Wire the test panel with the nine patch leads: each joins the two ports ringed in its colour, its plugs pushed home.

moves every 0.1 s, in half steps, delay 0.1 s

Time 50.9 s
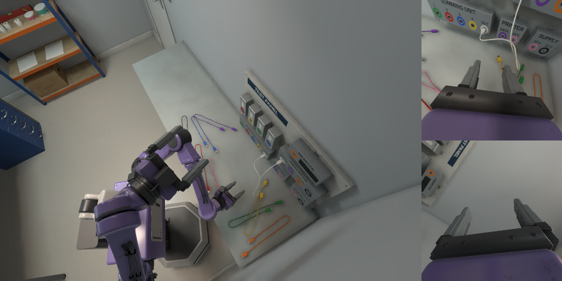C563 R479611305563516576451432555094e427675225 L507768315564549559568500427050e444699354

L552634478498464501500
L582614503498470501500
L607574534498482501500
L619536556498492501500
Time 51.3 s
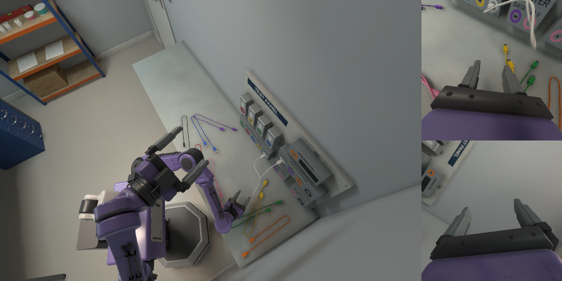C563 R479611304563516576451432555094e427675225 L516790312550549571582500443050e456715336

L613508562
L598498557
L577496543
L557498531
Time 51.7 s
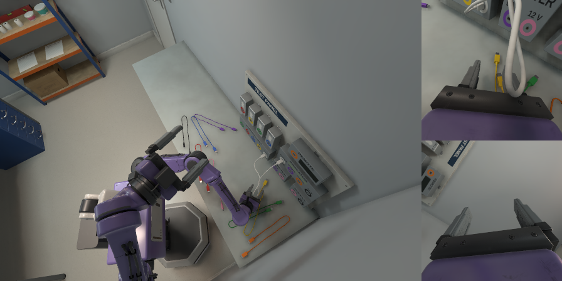C563 R479611305563516576451432555094e427675225 L535793321548550572583500445050e459725337

L534498520
hold
hold
hold
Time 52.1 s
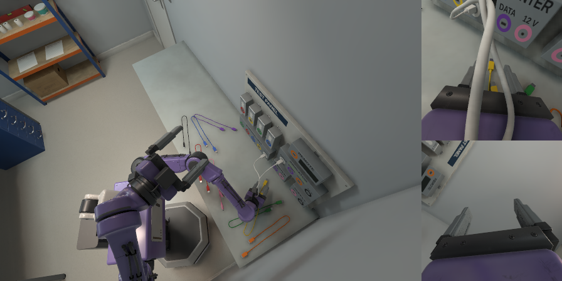C563 R479611304563516576451432555094e427675225 L540792324548550572583500444050e460728337

L500498500
hold
hold
L512512515500500500479
L523528528
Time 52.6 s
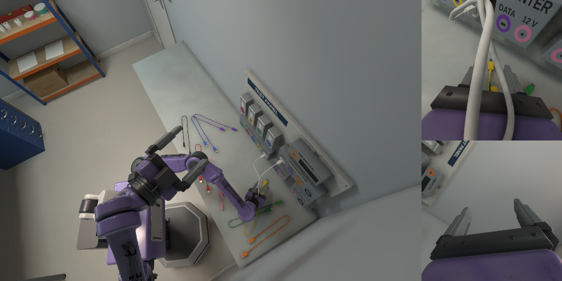C563 R479611304563516576451432555094e427675225 L540792324549550572583500444047e460728338

L528544537
L527550535
L520548527500502500500
L512540515
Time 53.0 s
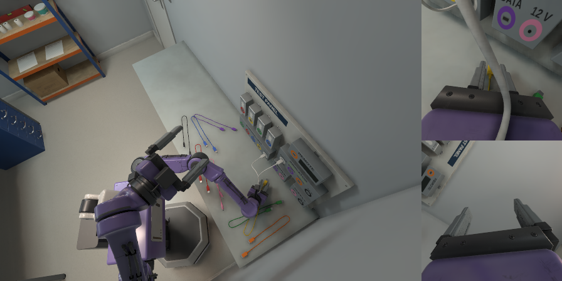C563 R479611304563516576451432555094e427675225 L545799330548550572583500444029e460734339

L506524506
L503512501
hold
L500502500500500500471
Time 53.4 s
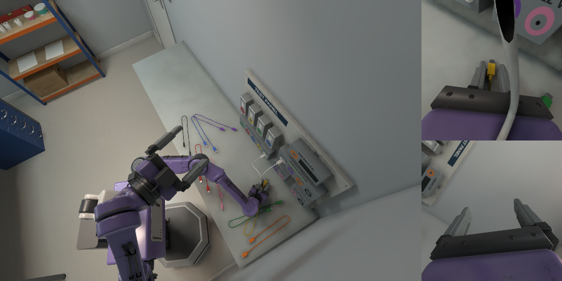C563 R479611304563516576451432555094e427675225 L546803331549550572583500444029e461738339

hold
hold
hold
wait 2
L479502488
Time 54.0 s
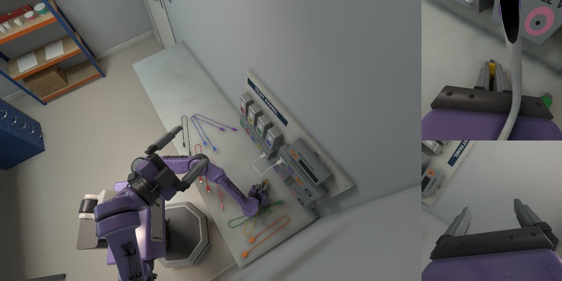C563 R479611304563516576451432555094e427675225 L546803331549549572583500444015e461738339

L453502476
L422502458
L398502445
L379498434
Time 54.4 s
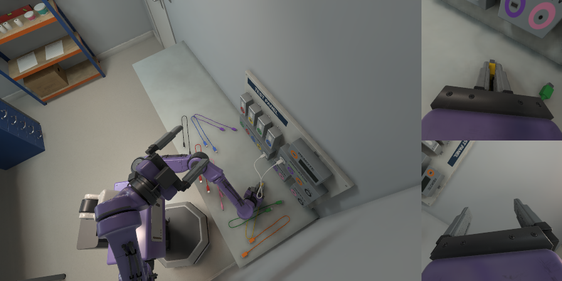C563 R479611305563516576451432555094e427675225 L538803327550549572582500443015e461735339

L369490434
L364470457495502504500
L367450489492508507500
L376442533481514517500
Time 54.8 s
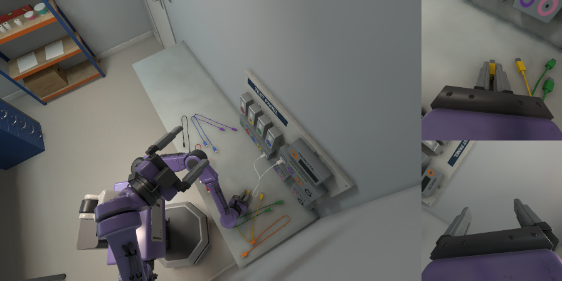C563 R479611304563516576451432555094e427675225 L516801317550551570581500442015e459726339

L385446566468518528500
L403452587456522539500
L422454599453524542500
L450450613471530527500
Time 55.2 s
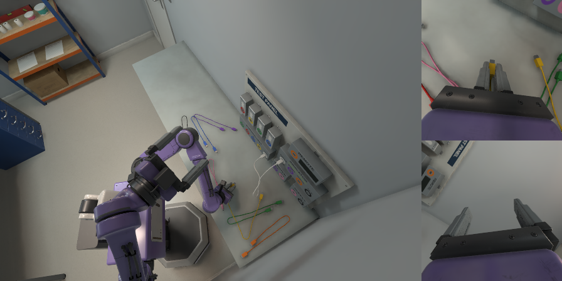C563 R479611304563516576450432555094e427675225 L498792328547571553574501433015e450714364

L478446620493534505500
L512446614519532476500
L543452604532528459500
L577464594535526454500
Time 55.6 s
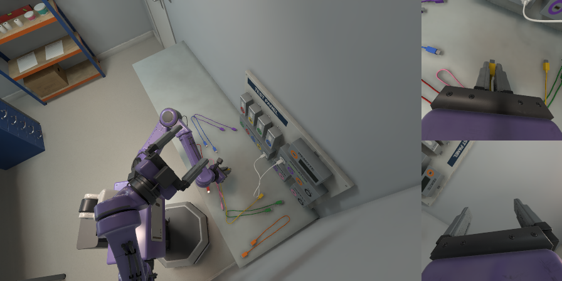C563 R478611305563516576450433555094e427675225 L495783348555573541560499420015e428714392

L604478591530524458500
L617496586519518470500
L618508577
L605510565504506492500
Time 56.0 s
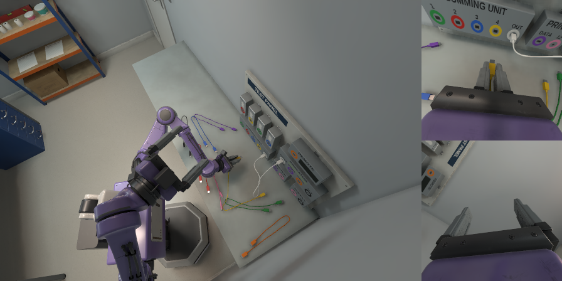C563 R479611304563516576451432555094e427675225 L512780363574552543550500413015e422717398

L590508551
L568504538
L552500526
L531500515
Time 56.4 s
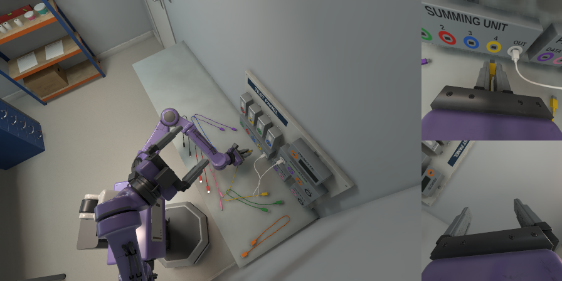C563 R479611304563516576451432555094e427675225 L526782371576550542548500412015e425720398

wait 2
L500498500
hold
L501498502
L513498508
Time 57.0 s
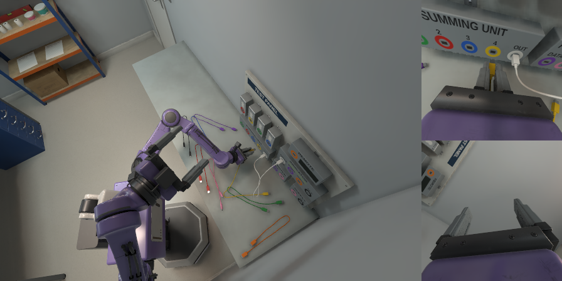C563 R479611304563516576451432555094e427675225 L529782373576550542548500412015e427721397

L524498515502500499500
L529498517
L528498513501500497500
L523498511
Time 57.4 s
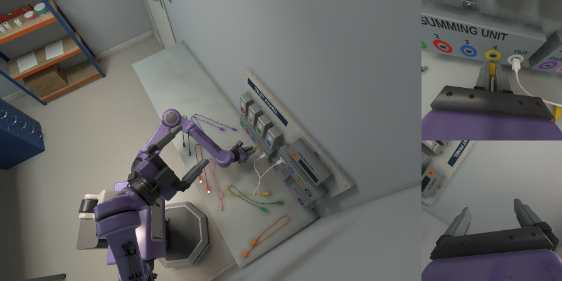C563 R479611304563516576451432555094e427675225 L532782375576549542548500412015e428721396

L520500510
L519500510
L517500511
L519500510
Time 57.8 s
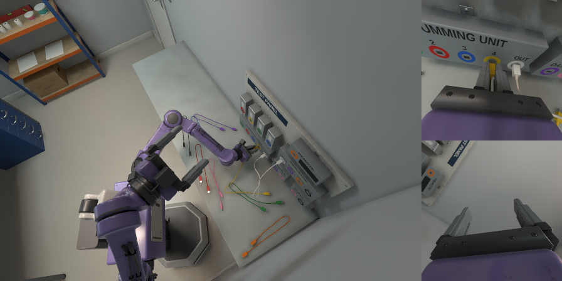C563 R479611304563516576451432555094e427675225 L536782376577549542548500412015e429722395

L519500510
L522500514
L522500514
L524500515
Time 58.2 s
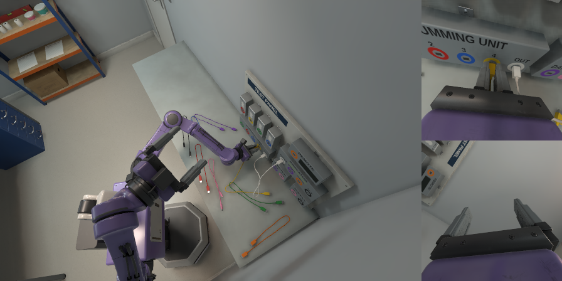C563 R477610304563516576450433555094e427675225 L537782377576550542548500412015e430722395

hold
hold
hold
hold
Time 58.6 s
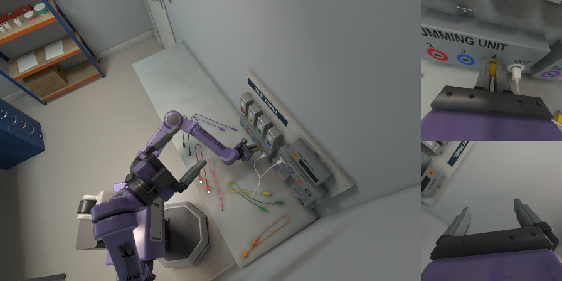C563 R478610304563516576450433555094e427675225 L538782377576550542548500412015e430722395

hold
L511500507
L508500504
L503500501
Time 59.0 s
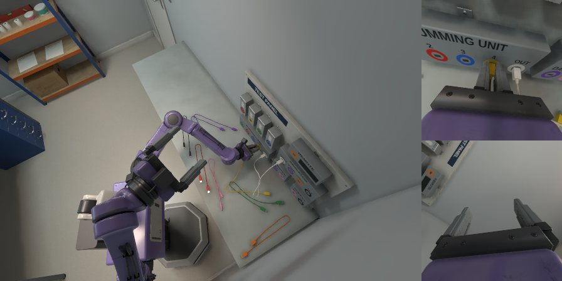C563 R478610304563516576450433555094e427675225 L538782377576550542548500412015e430722395

L497498499
L495498498
hold
hold
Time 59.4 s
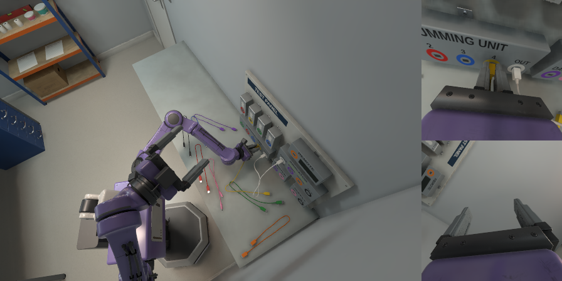C563 R479611305563516576451432555094e427675225 L538782377577549542548500412015e430722395

hold
L497498499
hold
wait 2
L497498499500500500518
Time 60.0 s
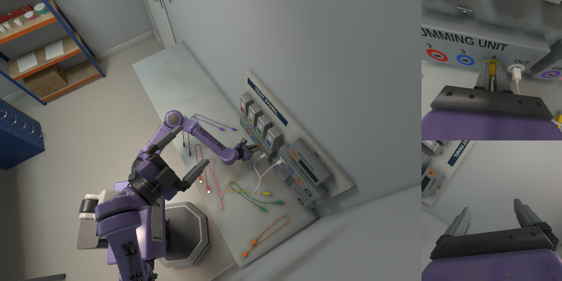C563 R479611304563516576451432555094e427675225 L538782377577549542548500412015e430722395

hold
hold
hold
hold
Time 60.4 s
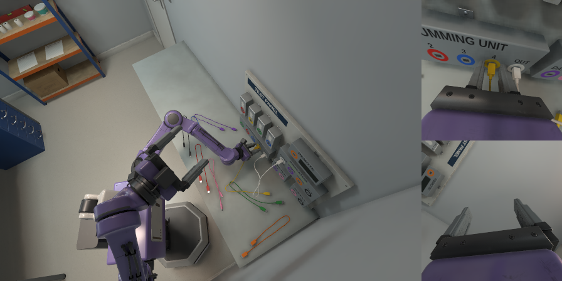C563 R479611304563516576451432555094e427675225 L537782377577548542548500412033e429722395

hold
hold
L477490489
L453480474
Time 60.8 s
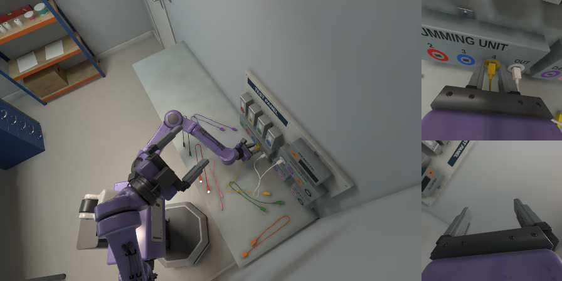C563 R479611305563516576451432555094e427675225 L537782377577549542548500412033e429722395

L424466459
L404458449
L384460441499504504500
L370472437497508510500
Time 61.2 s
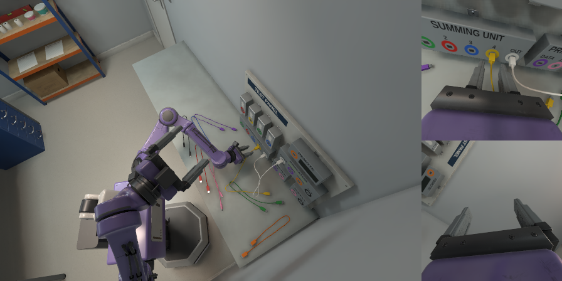C563 R479611304563516576451432555094e427675225 L524776370577548542548500412033e424719398

L369504436488516525500
L378532430481522543517
L397550424476526559500
L416552411476528566500
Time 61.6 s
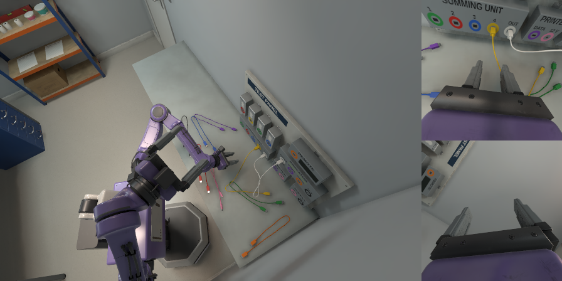C563 R478611304563516576451432555094e427675225 L503777359571563531539500408050e412719403

L433544388479530562500
L448534364486532550500
L469518345493532524500
L487506337499532496500
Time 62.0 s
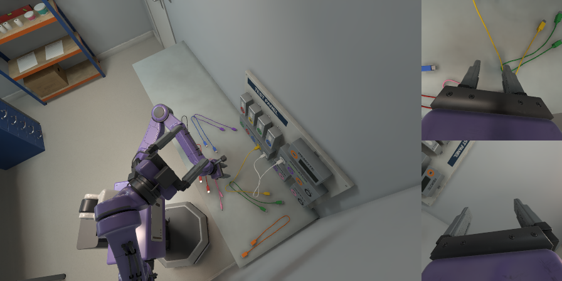C563 R479611305563516576451432555094e427675225 L492784340550586512522501403050e416716401

L510494335503530471500
L530490337503530459500
L560492352500530458500
L589502378498528465500
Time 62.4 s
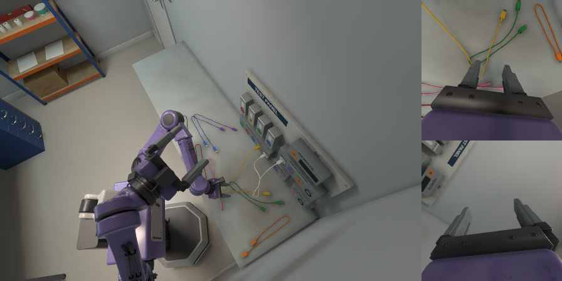C563 R479611304563516576451432555094e427675225 L494783313564577505506501400050e432709386

L616516438497522478500
L629528499499514490500
L633534547
L626534564
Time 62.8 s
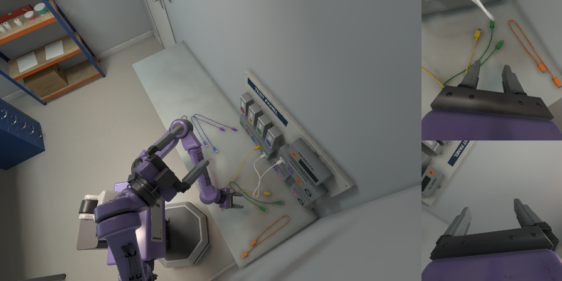C563 R479611304563516576451432555094e427675225 L513786303573569496494501400050e443712376

L610528561
L594524552
L573518540
L555514530
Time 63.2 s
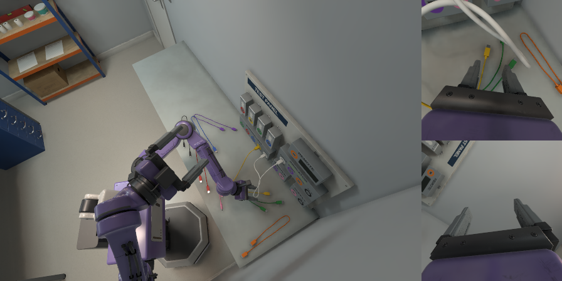C563 R479611304563516576451432555094e427675225 L531791313573569496494501400050e445719378

L531508517
L513502508
hold
hold
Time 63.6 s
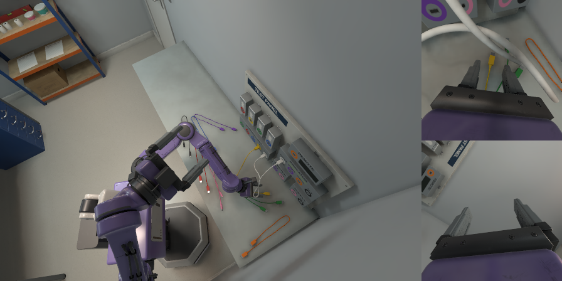C563 R479611305563516576451432555094e427675225 L537792316573568496493501400050e446722377

hold
L518514498499502498479
L537530498497504499500
L549546495498506501500
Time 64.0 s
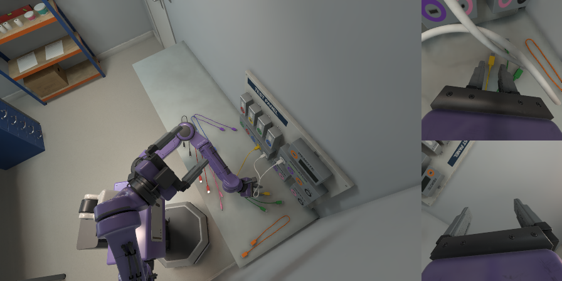C563 R479611304563516576451432555094e427675225 L538793316573568495493500400029e447722377

L547552496498506501500
L535548496
L520540497
L508524499499502498500
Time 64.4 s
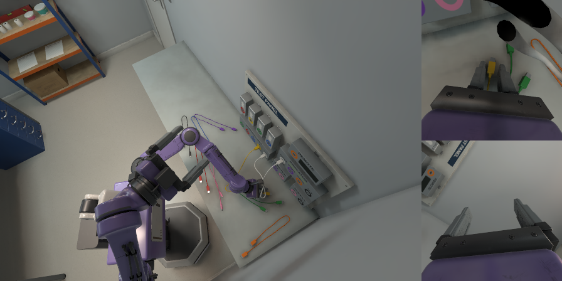C563 R479611304563516576451432555094e427675225 L546802316573568492490499401029e451729374

hold
hold
L501502502500500500471
hold
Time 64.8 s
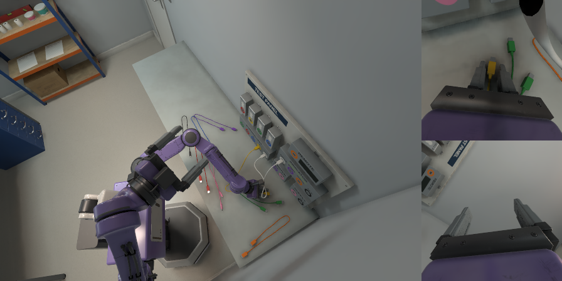C563 R479611304563516576451432555094e427675225 L546804316573568491489499401029e452731373

L500502500
hold
hold
hold
L478484486
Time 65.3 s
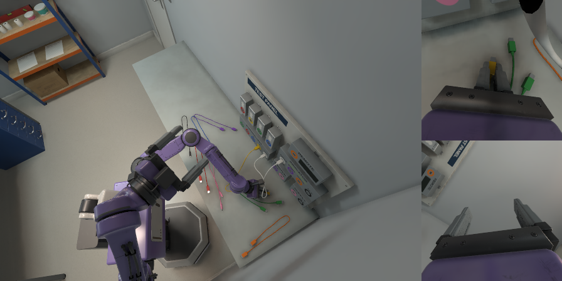C563 R479611304563516576451432555094e427675225 L546804316573568492489500401015e451731373

L452466472
L421454456
L395460443
L378474435
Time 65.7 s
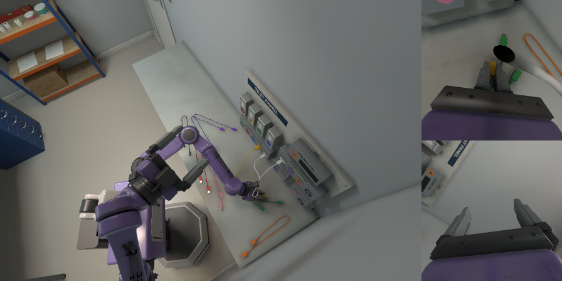C563 R479611305563516576451432555094e427675225 L538799311573568491489499401015e450727375

L370484437
L375478459501494504500
L387460491501490508500
L406430529502484516500
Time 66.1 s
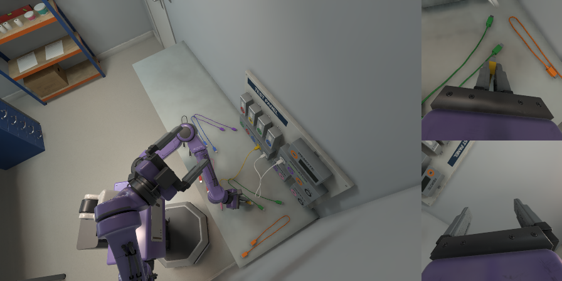C563 R479611304563516576451432555094e427675225 L516795302573568493491499400015e448721375

L423402559501480527500
L439388585501478538500
L448386599499478547500
L455390609498478549500
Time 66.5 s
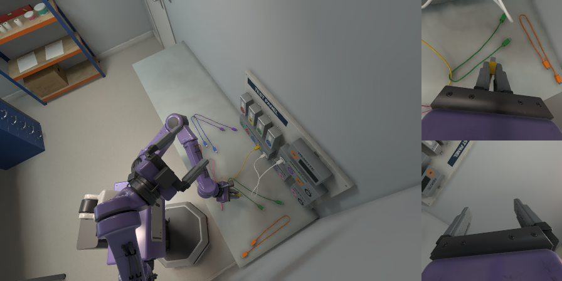C563 R479611304563516576451432555094e427675225 L504779312562579501502499400015e437711382

L461394613498478547500
L466398622496476537500
L473404628497474522500
L480412636501474502500
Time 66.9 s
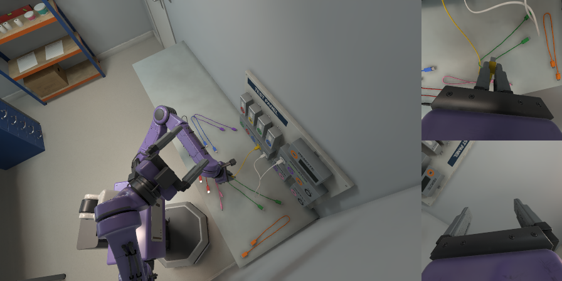C563 R479611304563516576451432555094e427675225 L497761332540591506516499401015e423706392

L487418644505474483500
L494426653511474464500
L500434659516472454500e407570560
L511448664521472450500e421586553
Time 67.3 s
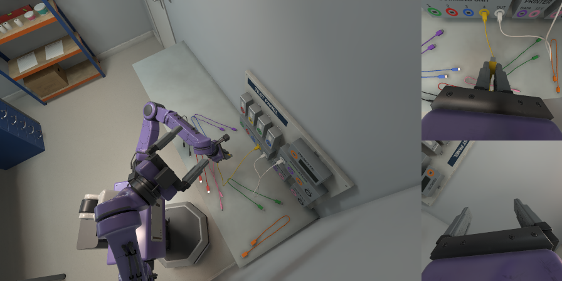C563 R479611304563516576451432555094e427675225 L495747356549586514530499405015e407710401

L525462663520470455500e441586542
L552484643516474467500
L575502618510480480500
L587512586507488491500
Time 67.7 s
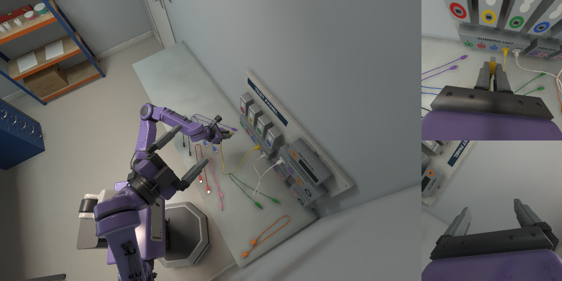C563 R478611305563516576451433555094e427675226 L500742382564570531544499410015e396723409

L586512563
L570506543
L553502530
L531500517
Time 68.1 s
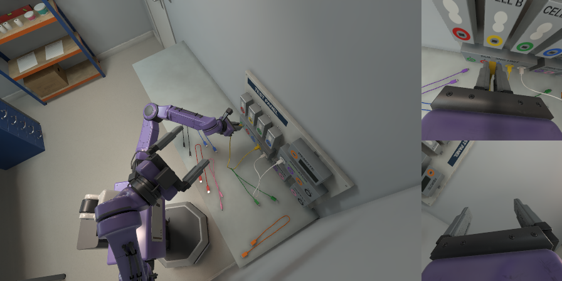C563 R479611304563516576451432555094e427675225 L514744393564568535548500412015e402721407

hold
hold
L501500502
hold
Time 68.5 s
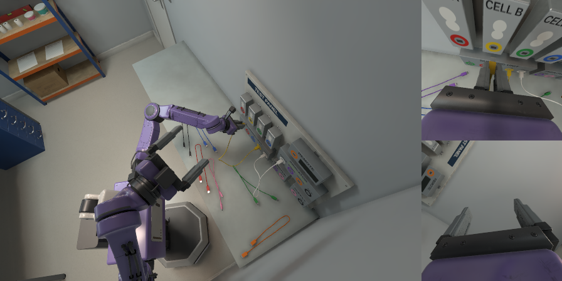C563 R479611304563516576451432555094e427675225 L517744394565568535548500412015e404719406

hold
hold
hold
hold
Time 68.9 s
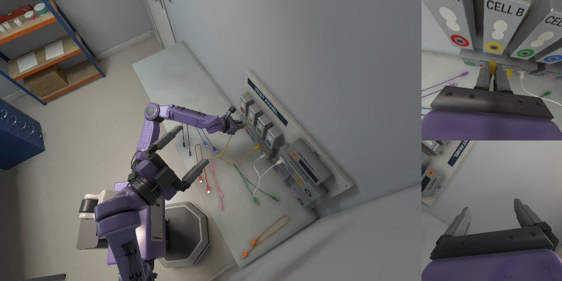C563 R479611305563516576451432555094e427675225 L517744395565568535548500412015e404719406

hold
hold
hold
hold
